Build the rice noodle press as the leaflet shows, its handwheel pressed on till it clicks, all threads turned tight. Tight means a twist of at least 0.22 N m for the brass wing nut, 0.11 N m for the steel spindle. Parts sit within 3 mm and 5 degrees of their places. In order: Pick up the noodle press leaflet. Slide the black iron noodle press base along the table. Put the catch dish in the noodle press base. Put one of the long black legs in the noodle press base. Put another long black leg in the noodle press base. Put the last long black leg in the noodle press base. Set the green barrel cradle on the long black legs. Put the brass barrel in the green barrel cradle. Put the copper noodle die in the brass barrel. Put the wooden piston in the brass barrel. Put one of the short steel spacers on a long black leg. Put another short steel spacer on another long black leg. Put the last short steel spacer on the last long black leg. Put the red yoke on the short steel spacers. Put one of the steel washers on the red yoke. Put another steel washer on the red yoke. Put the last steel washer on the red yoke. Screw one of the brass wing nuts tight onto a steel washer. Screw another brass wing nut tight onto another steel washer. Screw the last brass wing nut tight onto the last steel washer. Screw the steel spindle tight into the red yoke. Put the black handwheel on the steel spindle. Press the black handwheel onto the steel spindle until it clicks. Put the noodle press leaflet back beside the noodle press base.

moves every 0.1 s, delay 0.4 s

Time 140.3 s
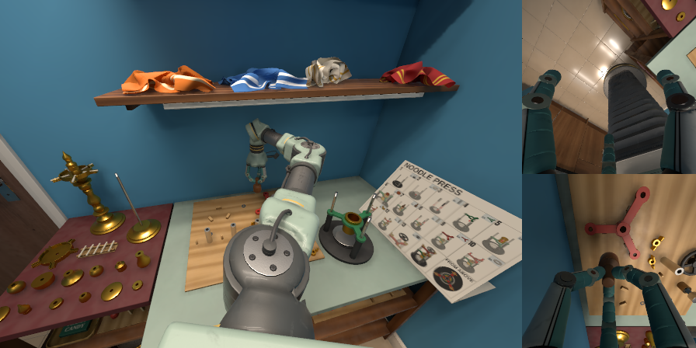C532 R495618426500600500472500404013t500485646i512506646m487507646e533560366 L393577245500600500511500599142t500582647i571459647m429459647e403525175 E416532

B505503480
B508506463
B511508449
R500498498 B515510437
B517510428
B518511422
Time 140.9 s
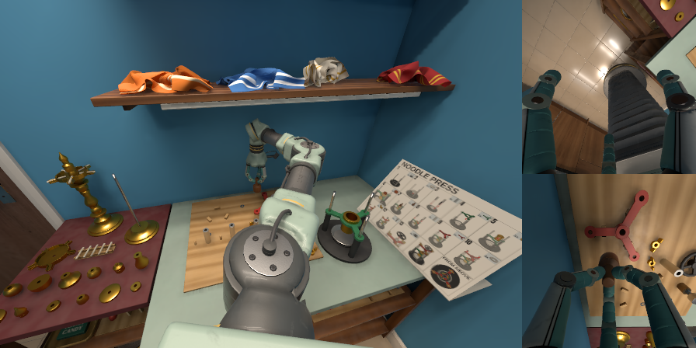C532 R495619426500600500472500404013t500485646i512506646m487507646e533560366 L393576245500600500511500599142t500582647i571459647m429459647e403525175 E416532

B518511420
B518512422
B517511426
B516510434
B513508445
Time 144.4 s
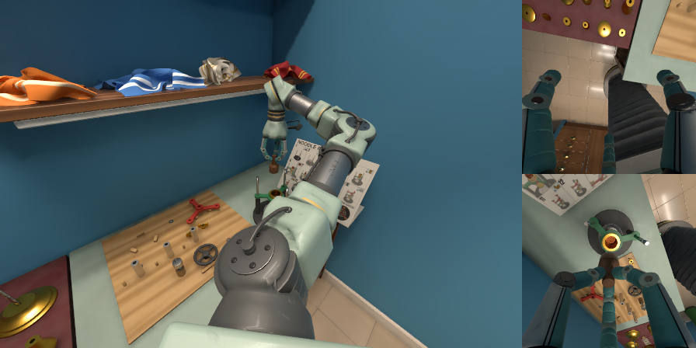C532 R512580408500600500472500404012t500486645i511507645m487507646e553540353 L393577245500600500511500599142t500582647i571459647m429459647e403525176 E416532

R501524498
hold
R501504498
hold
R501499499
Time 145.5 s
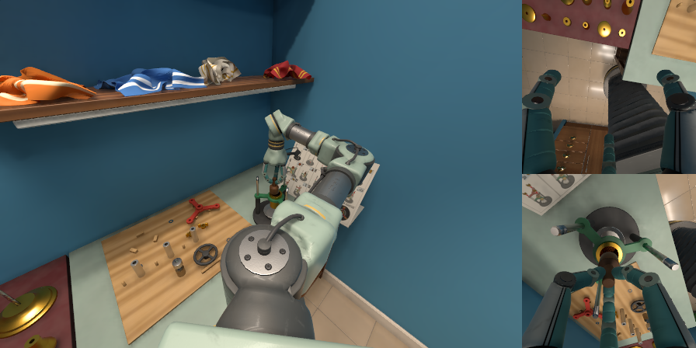C532 R513606407500600500472500404012t500486645i511507645m487507646e557557352 L393576245500600500511500599142t500582647i571459647m429459647e403525175 E416532

R504502500
R502503499
R501504499
R501505499
R501505499
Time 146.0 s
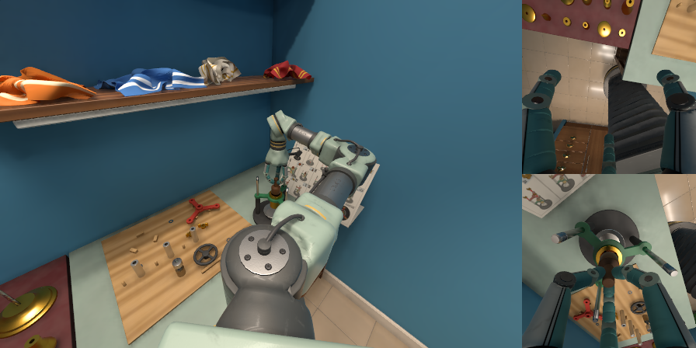C532 R515607407500600500472500404012t500485646i512506646m487507646e558557352 L393576245500600500511500599142t500582647i571459647m429459647e403525175 E416532

R501504498
hold
hold
hold
R501503499
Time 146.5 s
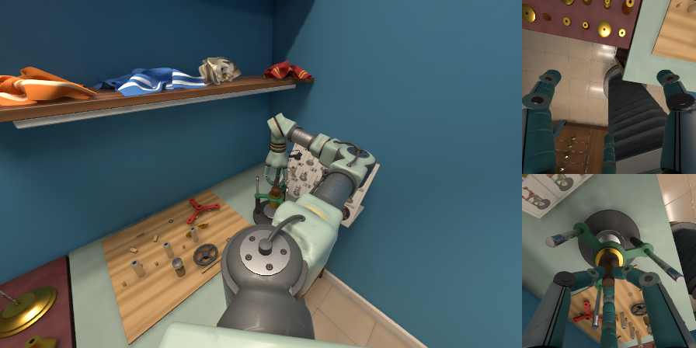C532 R516609407500600500472500404013t500485646i512506646m487507646e558558351 L393576245500600500511500599142t500582647i571459647m429459647e403525175 E416532

R501509499
R501518499
R501524499
R501525498e498520500
R501522498e498518500
R501514498
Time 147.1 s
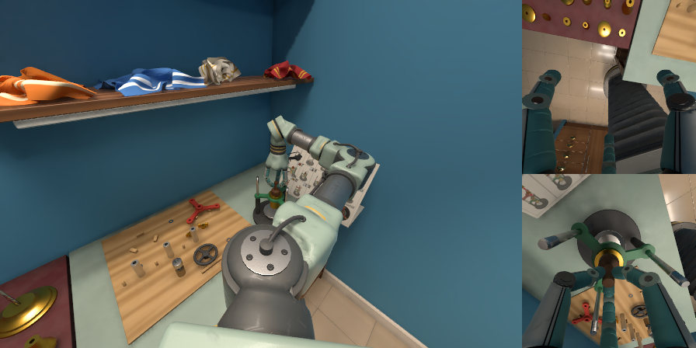C532 R516612407500600500471500404013t500485646i512506646m487507646e558560351 L393576245500600500511500599142t500582647i571459647m429459647e403525175 E416532

hold
hold
Rt500509496i487494493m514492492
Rt500508497i488494494m513493493
Rt500507497i490495495m511494495
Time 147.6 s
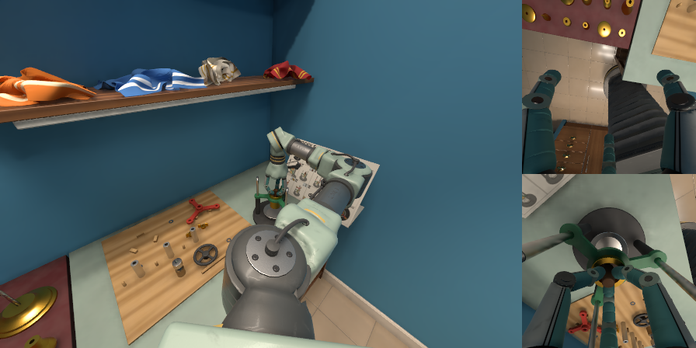C532 R516621407500600500472500404012t500485645i512506646m487507646e558566351 L393577245500600500511500599142t500582647i571459647m429459647e403525175 E416532

Rt500502499i496498498m504498498
Rt500499500i501500500m499500500
Rt500498500i502501500m498501500
Rt500497500i503502500m497502500
hold
Rt500497500
Ri503502501m497502501
R501497499t500493501i506504501m493504501
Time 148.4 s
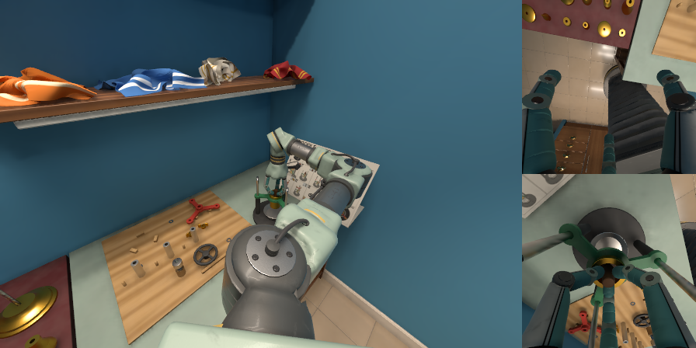C532 R516621407500600500472500404015t500484646i513507645m486508646e559567351 L393577245500600500511500599142t500582647i571459647m429459647e403525176 E416532

R501486499t500488501i511508501m489507501
R500474499t500486502i513509502m487508502
R495464495i508505501m492505501
R487462488t500499501i501501501m499501501
R473466476t500503500i498499500m502499500
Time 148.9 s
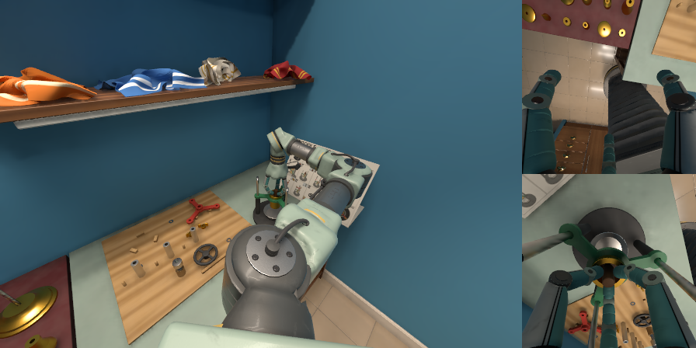C532 R516621407500600500471500404021t500481645i516509645m484509645e559567351 L393577245500600500511500599142t500582647i571459647m429459647e403525176 E416532

R458472466e490493508
R443483459t500502500i499499500e483503513
R433492457m501499500e472510520
R428502459e463512525
R425509462e454512528
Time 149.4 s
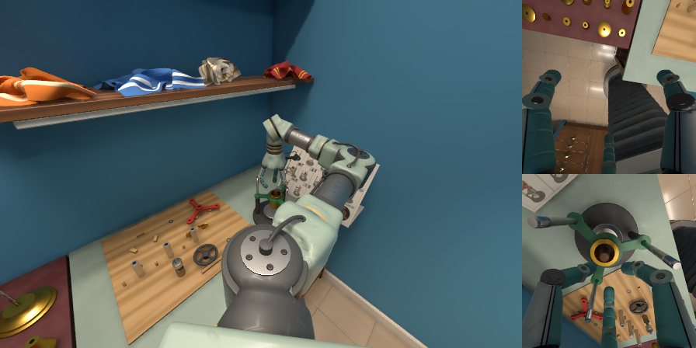C532 R510608402500600500471500404041t500471647i524514647m475514647e558559351 L393577245500600500511500599142t500582647i571459647m429459647e403525175 E416532

R425515465e448513528
R424518468
R424520470
R425524472
R427527474
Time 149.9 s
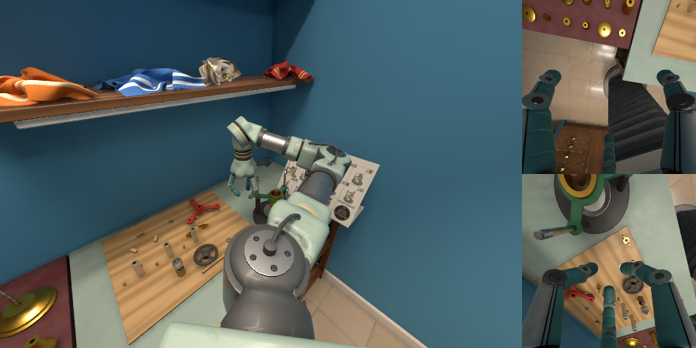C532 R481607386501600500472501404039t500473647i524514647m476514647e547561359 L393577245500600500511500599142t500582647i571459647m429459647e403525176 E416532

R431529477
R441530481
R453530485
R470528491
R484523495
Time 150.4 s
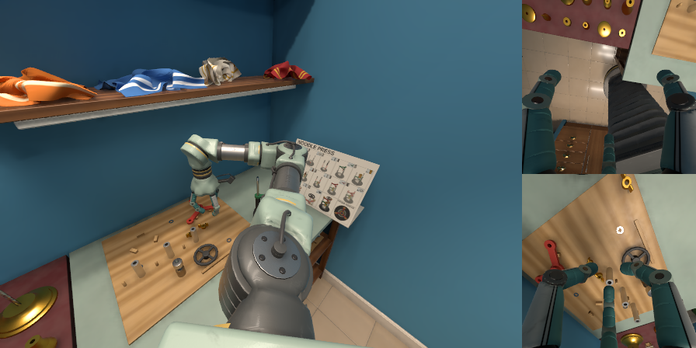C532 R452616375501600500472501404038t500473647i524514647m476513647e522563369 L393577245500600500511500599142t500582647i571459647m429459647e403525175 E416532

R494514498
R499506498
hold
hold
hold
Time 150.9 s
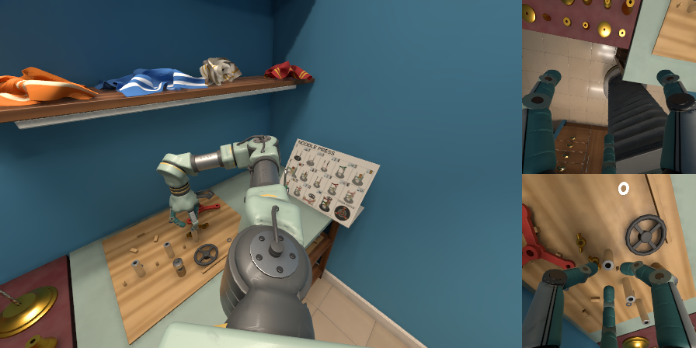C532 R433630370501600500472500404038t500473647i524514647m476513647e503558372 L394577245500600500511500599142t500582647i571459647m429459647e404525175 E416532

hold
hold
R502498500
hold
hold
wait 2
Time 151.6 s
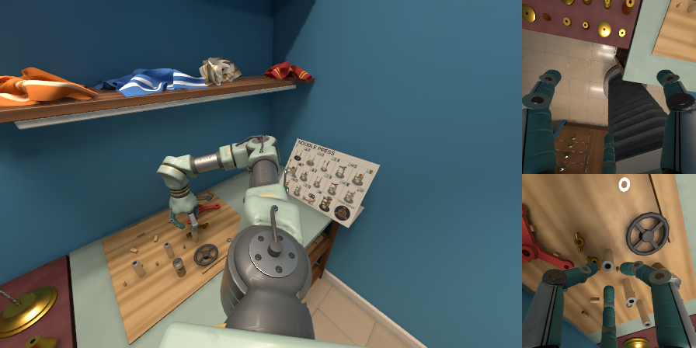C532 R433631369500600500472500404038t500473647i524514647m476513647e502559372 L393577245500600500511500599142t500582647i571459647m429459647e403525175 E416532

R502508500
R503518500
R504525500
R502522500
R501514499
R501506499
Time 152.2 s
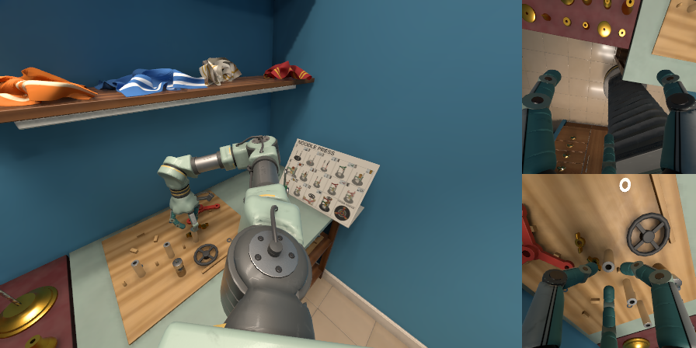C532 R433632370500600500472500404038t500473647i524514647m476513647e502559372 L393577245500600500511500599142t500582647i571459647m429459647e403525175 E416532

hold
Rt500504500i496498500m504498500
Rt500512500i489494500m511494500
Rt500504499i495497498m505497498
Rt500502500i498499500m503499500
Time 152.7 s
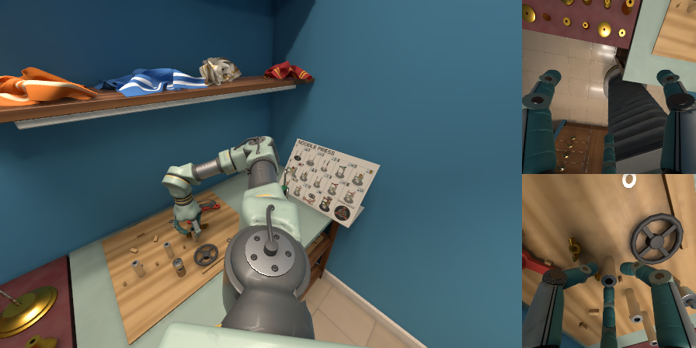C532 R433640370500600500471500404038t500473647i524514647m476513647e501559372 L393577245500600500511500599142t500582647i571459647m429459647e403525175 E416532

Rt500501500i499499500m501499500
Rt500507498i493496497m508496497
Rt500503500i498499500m502498500
Rt500502499i498499499m502498499
Rt500506497i492495496m508495496
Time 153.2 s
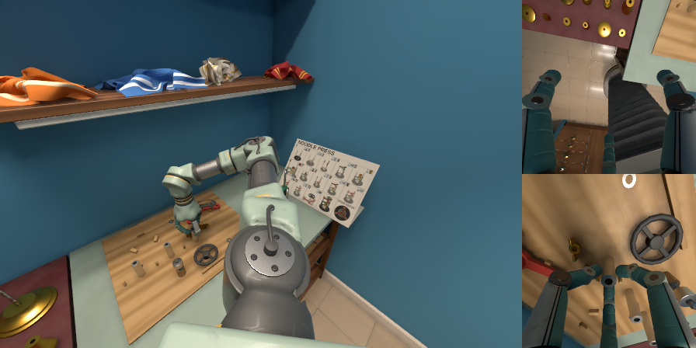C532 R433640370500600500472500404024t500480646i517510646m483510646e501559372 L393577245500600500511500599142t500582647i571459647m429459647e403525175 E416532

Rt500511495i486491492m514492492
R501497499t500511495i485491492m515492492
R501492499i486492493m514492492
R501486499
R501479499
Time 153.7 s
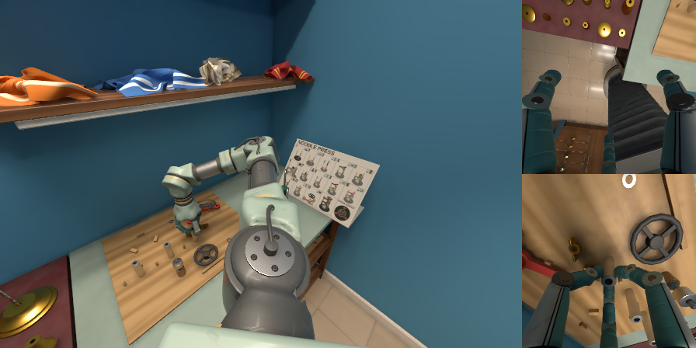C532 R433640370500600500472500404017t500483646i514508645m486508646e501559372 L393577245500600500511500599142t500582647i571459647m429459647e403525175 E416532

R501475499
R501480499
R501488499
hold
hold
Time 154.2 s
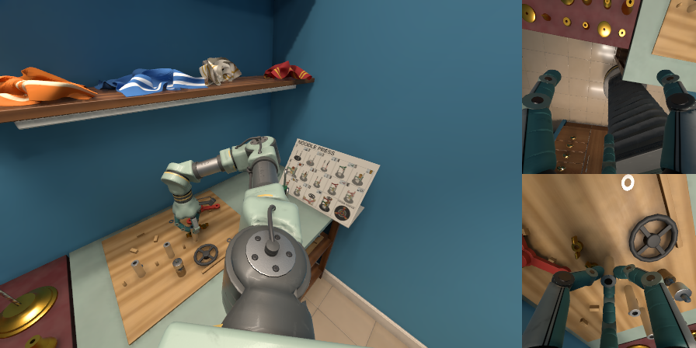C532 R434636370500600500472500404016t500483646i514508646m487508645e502559372 L393577245500600500511500599142t500582647i571459647m429459647e403525175 E416532

hold
R507488501
R516477505500501500500
R531466511500505500500e533507497
R545461517500510500500e543512495
R557460522500516500500e550515492
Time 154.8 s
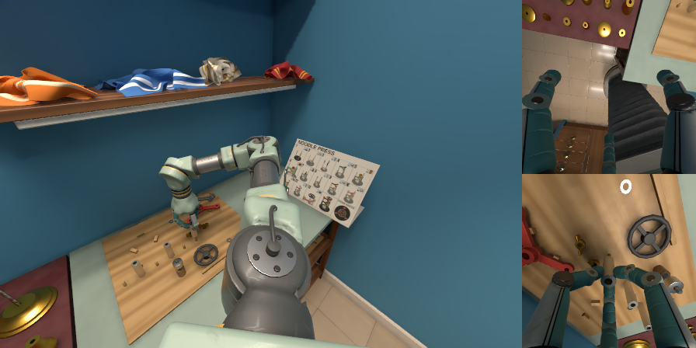C532 R433633370500600500472500404016t500483646i514508646m487508645e503559372 L393577245500600500511500599142t500582647i571459647m429459647e403525175 E416532

R563459525500520500500e551514489
R566460527500523500500i487492492m512491493e549509487
R566461528500524500500e548503485
R567462529500525499500
R567463530500526499500e541484484
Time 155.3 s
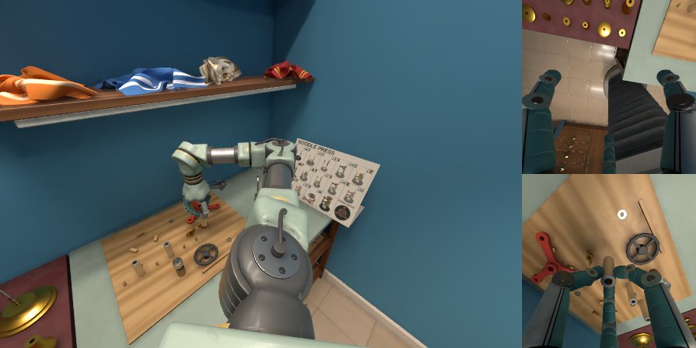C532 R446620376500600500463500407016t500483646i514508646m487508645e517562371 L394576245500600500511500599142t500582647i571459647m429459647e403525175 E416532

R568463531500527499500e540474483
R567464532500527499500e536470482 Le500500502
R567464533500527499500e531466482
R565465535501526499500e524468484
R564466539501526500500
